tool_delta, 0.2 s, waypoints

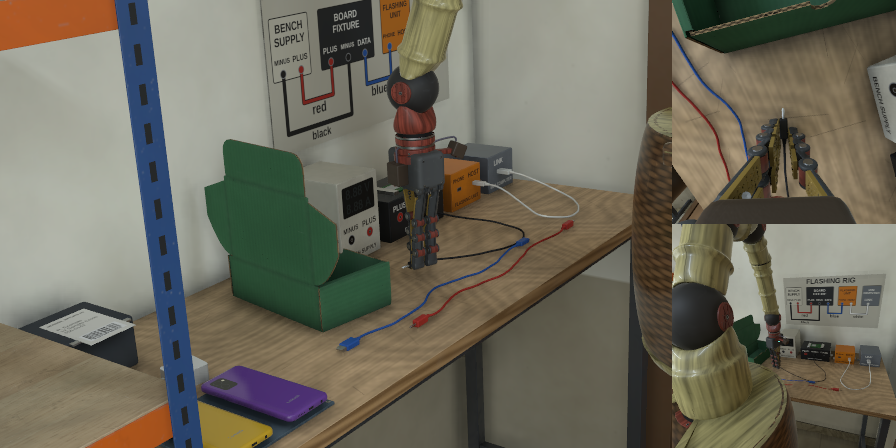R 98 580 1607, 0 100 0, -51 0 86, 10. Camera 617, -2 31 95, 100 7 0

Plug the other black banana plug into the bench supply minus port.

R504510482500500529490
